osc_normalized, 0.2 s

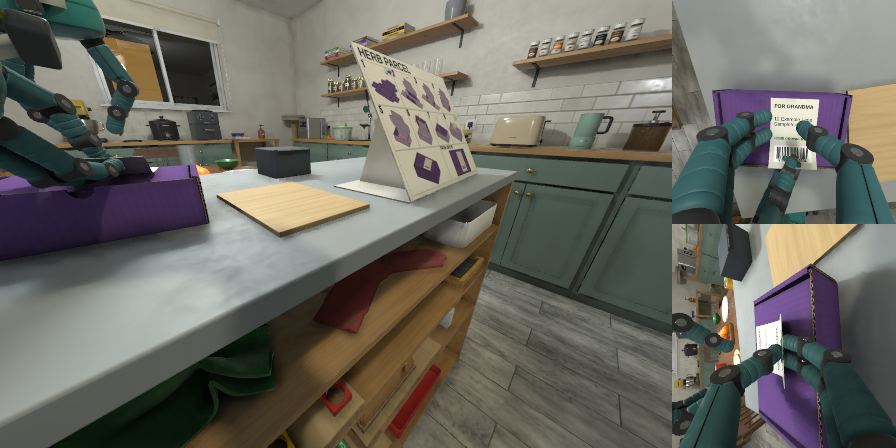R 496 203 218, 78 -11 -61, -62 -24 -75, 0, tips 0 -9 145, 12 5 146, -12 4 146. L 563 243 261, 13 6 -99, 36 -93 -1, 26, tips 0 22 145, 12 -21 147, -12 -21 147. Base. Camera 194 -16 250, 91 -16 -38, -17 -98 0

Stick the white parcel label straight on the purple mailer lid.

[0.000, 0.000, 0.000, 0.000, 0.000, 0.000, 1.00, 0.000, 0.000, 0.000, 0.000, 0.000, 0.000, 0.000, 0.000, 0.000, -0.001, -0.068, -0.065, -0.054, 0.107, 0.254, 0.58, 0.000, 0.000, 0.000, 0.000, 0.000, 0.000, 0.000, 0.000, 0.000, 0.000, 0.000, 0.000]
